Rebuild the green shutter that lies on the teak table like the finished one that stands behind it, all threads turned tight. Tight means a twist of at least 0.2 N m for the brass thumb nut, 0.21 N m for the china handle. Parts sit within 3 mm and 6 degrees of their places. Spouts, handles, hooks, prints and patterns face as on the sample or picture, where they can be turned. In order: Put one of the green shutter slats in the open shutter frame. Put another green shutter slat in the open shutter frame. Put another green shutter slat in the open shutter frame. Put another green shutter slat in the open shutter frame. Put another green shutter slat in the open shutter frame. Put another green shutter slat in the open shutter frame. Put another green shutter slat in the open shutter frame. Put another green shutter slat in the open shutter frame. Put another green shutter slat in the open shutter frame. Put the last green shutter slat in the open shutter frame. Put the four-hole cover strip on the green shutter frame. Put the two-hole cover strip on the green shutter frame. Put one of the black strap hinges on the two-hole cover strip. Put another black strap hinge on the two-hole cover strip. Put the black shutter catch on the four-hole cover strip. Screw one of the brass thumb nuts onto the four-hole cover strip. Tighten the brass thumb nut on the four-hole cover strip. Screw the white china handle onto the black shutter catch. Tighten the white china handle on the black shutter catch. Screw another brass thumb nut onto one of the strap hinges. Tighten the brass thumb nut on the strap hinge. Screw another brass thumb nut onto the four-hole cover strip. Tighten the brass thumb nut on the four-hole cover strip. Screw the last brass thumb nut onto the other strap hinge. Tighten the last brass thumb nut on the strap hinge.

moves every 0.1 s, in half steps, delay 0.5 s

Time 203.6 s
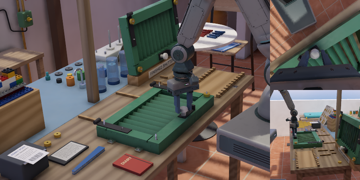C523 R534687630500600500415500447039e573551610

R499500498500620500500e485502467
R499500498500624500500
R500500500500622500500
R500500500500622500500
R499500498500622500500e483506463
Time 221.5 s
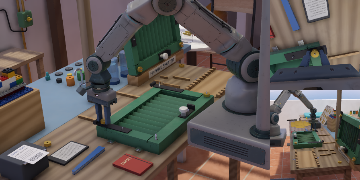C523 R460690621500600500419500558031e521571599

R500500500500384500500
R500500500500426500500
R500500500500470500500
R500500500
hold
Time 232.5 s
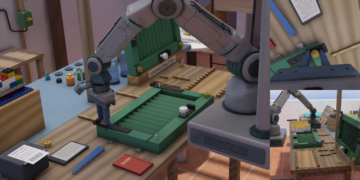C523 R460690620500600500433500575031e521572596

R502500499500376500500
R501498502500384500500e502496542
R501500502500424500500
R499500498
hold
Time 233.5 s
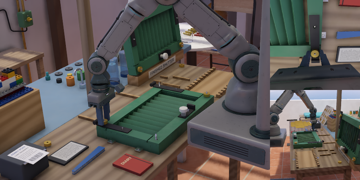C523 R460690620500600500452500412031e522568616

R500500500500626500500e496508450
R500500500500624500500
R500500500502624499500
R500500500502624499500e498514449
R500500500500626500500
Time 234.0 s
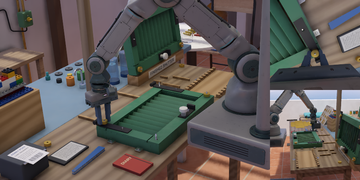C523 R460690620501600499412500452025e521569610

R500500500500626500500
R500500500500626500500e496522450
R500500500500624500500
R500500500500624500500
R500500500500624500500e495528453
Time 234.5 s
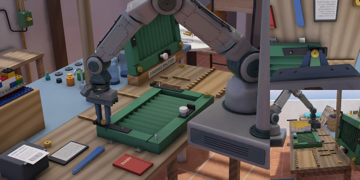C523 R460690620500600500419500558025e521571598

R500500500500626500500
R500500500500626500500
R500500500500626500500e494534458
R500500500500624500500
R500500500500624500500
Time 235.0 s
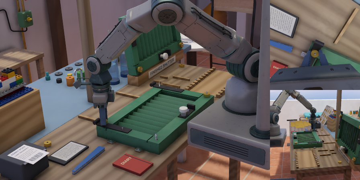C523 R460690620500600500517500599025e520576586

R501500502500626500500e495538464
R501500502500626500500
R501500502502626499500
R500500500499626498500e496538471
R500500500500618500500
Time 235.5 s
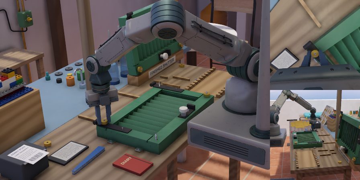C523 R460690620500600500596500527025e519584575

R500500500500574500500
R500500500500522500510
R500500500500456500506e501492506
R501500502500404500500
R500502500500378500500
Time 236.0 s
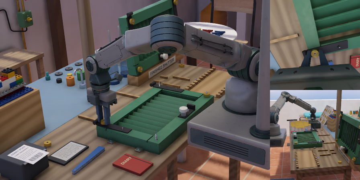C523 R460690620500600500566500425025e518593567

R500500500500374500500e503466528
R500500500500374500500
R500500500500374500500
R500500500500374500500e503468535
R501498502500374500500
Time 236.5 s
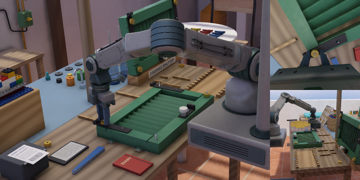C523 R460690621500600500566500425031e518594567

R500500500500374500500
R501500502500376500500e503470539
R500500500500376500500
R501498497500374500500
R500498500500374500500e504476543
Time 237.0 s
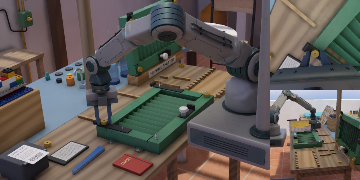C523 R460690621500600500596500527031e519584575

R501500502500376500500
R500500500500376500500
R500498500500374500500e504480546
R500498500500374500500
R499500498500374500500
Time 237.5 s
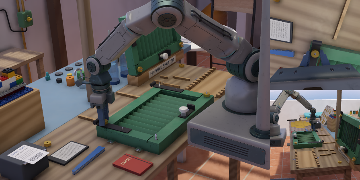C523 R460690620500600500517500599031e520576586

R501502502500376500500e503488544
R501500502500376500500
R499500498500376500500
R500500500500376500500e503494544
R501498502500374500500
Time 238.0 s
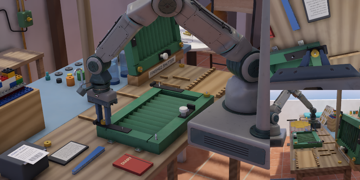C523 R460690620500600500418500558031e520571598

R500498500500382500500
R500500500498426501500
R500500500498472501500
R500500500500496500500
hold
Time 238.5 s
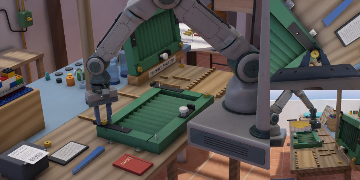C523 R460690620501600500412500452031e521569610

R502500499500508500469
R502500499500550500500e498502474
R502500499500596500500
R502500499500620500500
R502500499500626500500e495508453
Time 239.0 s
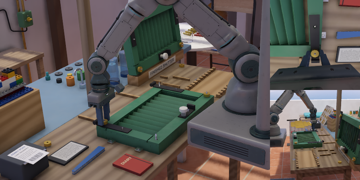C523 R460690620500600500452500412031e522568616

R502500499499626498500
R500500500499626498500
R500500500500624500500e497514452
R500500500502624499500
R500500500502624499500
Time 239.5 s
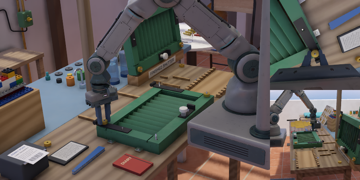C523 R460690620500600500413500451024e521569610

R500500500500626500500e494518451
R500500500500626500500
R500500500500624500500
R500500500500624500500e496526454
R500500500500624500500
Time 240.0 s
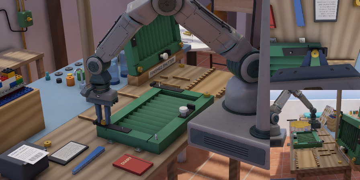C523 R460690620500600500418500558024e521571598

R500500500500626500500
R500500500500626500500e496532454
R500500500500626500500
R500500500500624500500
R500500500500624500500e496536462
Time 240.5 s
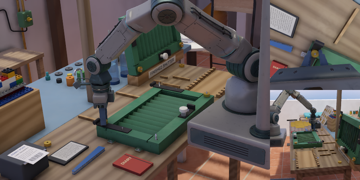C523 R460690620500600500517500599024e520577586

R500500500500626500500
R500502500500628500500
R501502502500620500500e497536468
R501500502500580500500
hold
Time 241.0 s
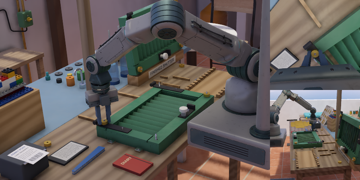C523 R460690620500600500596500528024e519584575

R503502501500508500500
hold
R503502501500508500500
R503502501500542500500
R503502501502578499500
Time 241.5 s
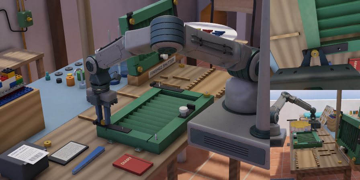C523 R460690620500600500577500436026e518593567

R500502500502598499500e498530479
R500500500500596500500
R500500500500566500500
R500500500500528500500
R500500500
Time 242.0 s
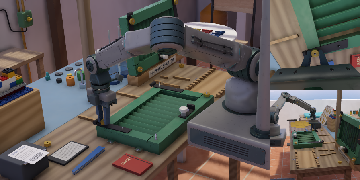C523 R460690620500600500572500431025e518593567

hold
R500500500500502500510
R500500500500502500505
hold
hold
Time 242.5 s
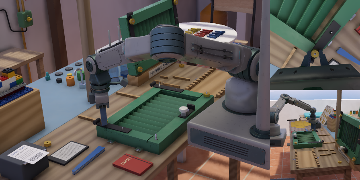C523 R460690620501600501512501401026e517598564

R501500502
hold
hold
hold
R500478500500498500500e505494497
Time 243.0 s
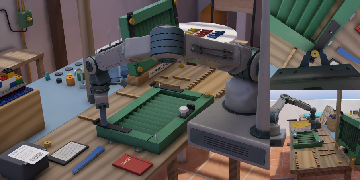C523 R460690620501600501511501401031e517598563

R495458498500490500500e509484500
R473460492498456501500e502480512
R452478487500420500511e491486525
R441492486500400500500e483494532
R438498485500394500500e479500534
R438500485498394501500e476504535
R437502483498394501500
R440502484500394500500
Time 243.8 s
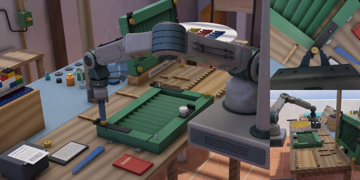C523 R458684620500600500524500403031e518596564

R440500484500394500500
R438500485500394500500e473520539
R438500485498394501500e472526537
R437502483498394501500
R439500483498394501500
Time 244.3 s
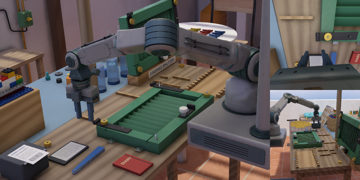C523 R442684616501600500592500461042e513596573

R438502485500394500500
R438506485500394500500
R441520486498398501500
R445536486498406501500
R463546490499436503500
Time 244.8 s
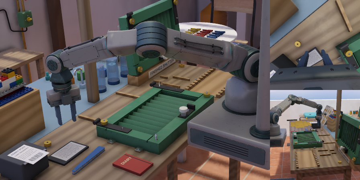C523 R426684611501600500585499553042e505601584

R482546496499470503500
R495526498
R497508499500498500500
hold
hold
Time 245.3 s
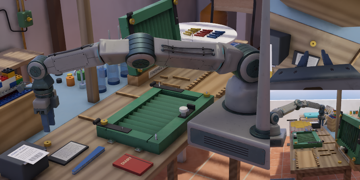C523 R411688607501600500509500600042e497616599

R500518500
R499536498
R499544498
R500536500
R501522502
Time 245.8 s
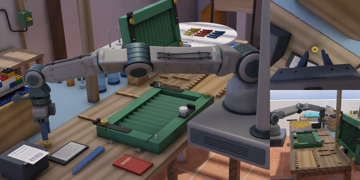C523 R408694606501600500495500600042e495623602

hold
R500500500
R500498500500500500460
R500500500500500500460
R500500500500500500470
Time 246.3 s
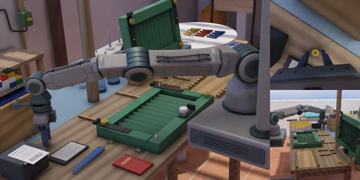C523 R408702606501600500495500600042e494627602

hold
hold
hold
R503480501e506486486
R507460501500494500500e508464477
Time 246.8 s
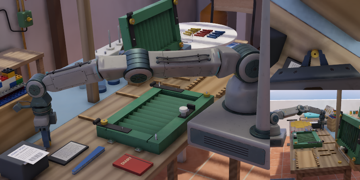C523 R408703606501600500496500600024e494628602

R529454494501474502500e519422454
R553464490500454500500e532398440
R575470483500438500500e544390434
R593472483500422500500e554382444
R611478480502408499500
R619478478501400497500
R621476477501398497500
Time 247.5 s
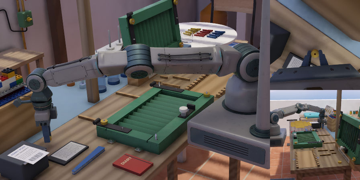C523 R410697606500600500488500599024e496620597

R620478480501398497500
R620478480502398499500e574408511
R618478479502398499500e574416515
R618476479501400497500e574422524
R618476479499400498500e573428532
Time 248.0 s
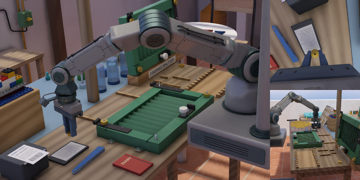C523 R432691602499600500432500574024e511590585

R618478479499398498500e575436535
R618478479500398500500e578442536
R616478480502400499500
R611478480502404499500
R601480481499414498500
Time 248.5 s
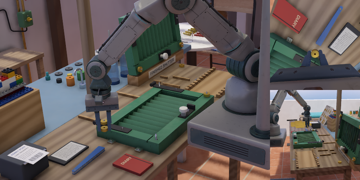C523 R465684596500600501402500483024e530565589

R577486487499436498500
R548492493499460498500
R520496496501480497500
hold
R500500500500500500500
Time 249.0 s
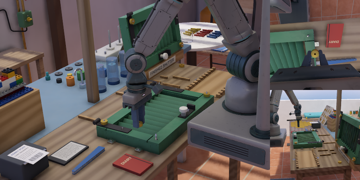C523 R495679591499600501453500412024e550550598

hold
hold
R500518500
R498538501
R498544501
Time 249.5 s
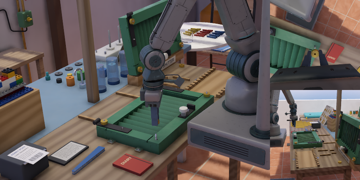C523 R507676589501600501485501401024e558547602

R498538501
R501530502
R501526502e475510504
R500526500e473510510
R500526500e472512508
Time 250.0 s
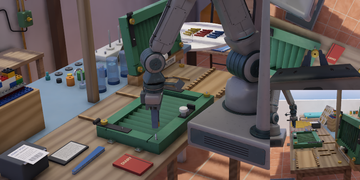C523 R507680589500600500485500401024e555548600

R500518500e481508503
R500506500e494502501
Re497500499
hold
R500502500501508502500
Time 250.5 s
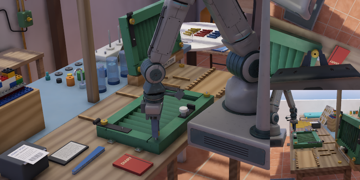C523 R507689589500600500485500401024e547552600

R500502500501550502500
R500502500500596500500
R500502500500620500500
R500502500500626500500e511504460
R500502500500628500500
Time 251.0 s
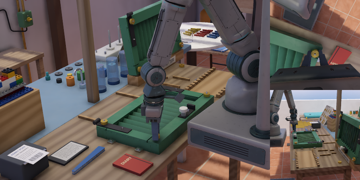C523 R507691589500600500484500401024e544553600

R502502499500628500500
R502502499500626500500
R502502499500626500500e510508454
R502502499500628500500
R502502499500628500500
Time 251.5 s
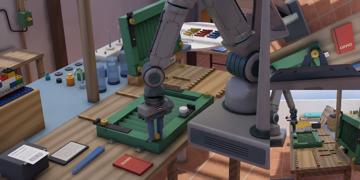C523 R507691589500600501413501450024e546553594

R502502499500626500500
R502502499500626500500e514516450
R502502499500626500500
R502500499500626500500
R499500498500628500500e511522449
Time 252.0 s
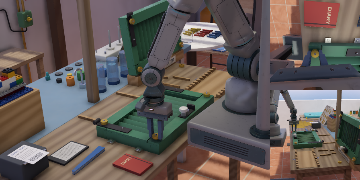C523 R507691589501600501418500557024e549555584

R499500498500628500500
R499500498500626500500e514528445
R499500498500624500500
R499500498500626500500e515534447
R499500498500626500500
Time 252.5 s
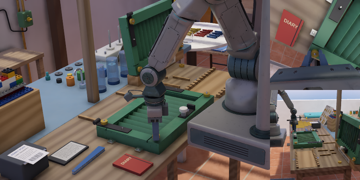C523 R507691589500600500515500599024e552558573

R500500500500626500500e513538448
R500500500500624500500
R500500500500624500500e512540453
R500500500500616500500
R500500500500576500500
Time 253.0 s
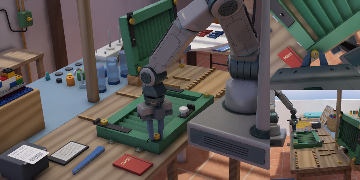C523 R507691589500600500596500528024e556565560

R500500500500522500510
R500500500500456500509e498488513
R500500500500404500500
R501500502500380500500e487464541
R500498500500376500500
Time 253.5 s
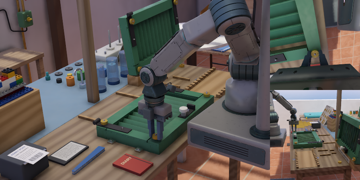C523 R507691589500600500571501430024e559574548

R500500500500374500500e488466545
R500500500500374500500
R501500502500374500500
R500498500500374500500e488472549
R500498500500376500500
